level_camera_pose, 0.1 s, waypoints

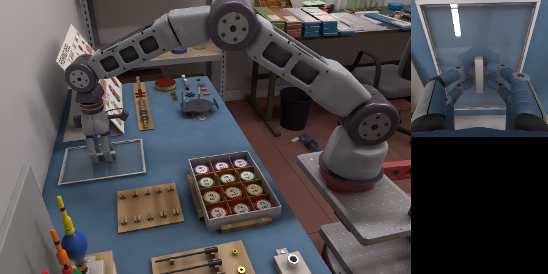R -298 559 772, 0 100 0, 23 0 -97, 27, tips 19 -22 146, 18 21 147, -18 21 146, -18 -22 147. Camera 583, 0 54 84, 100 0 0
R425640443500600500523500403027t500500500i500500500m500500500r500500500

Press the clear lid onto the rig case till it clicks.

R426640443500600499523499403016t500505501i500492500m500494501r500507500
